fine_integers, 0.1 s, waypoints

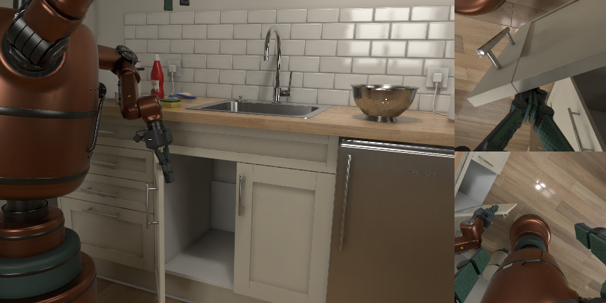R 437 -96 1259, 0 0 -100, 5 -100 0, 138. L 466 127 695, 20 -19 -96, 75 67 2, 0. Camera 120 -1316 1124, 36 91 -22, 93 -36 2
43718,-9593,125903,31398,845,-9,13800,46583,12695,69450,11790,26205,-1411,0

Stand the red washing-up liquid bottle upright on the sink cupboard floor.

43739,-9619,125894,31396,848,-8,13800,44587,13007,69490,13330,26012,-2037,39
